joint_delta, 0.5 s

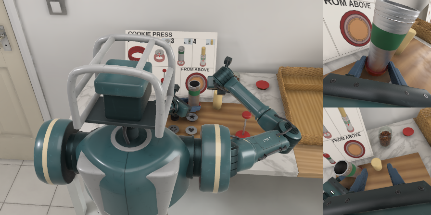R joints 57 48 -54 100 -139 75 45, 601 -271 164, 64 -5 -76, -4 -100 3, 53. L joints 45 -10 -48 45 -139 21 -16, 637 -159 34, 63 -65 -43, -72 -70 0, 59. Torso joints 456. Base. Camera -584 -138 1133, 73 7 -68, 8 -100 -2

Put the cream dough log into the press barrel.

R397565501531429268463500 L500500500500502500499490 B500500500
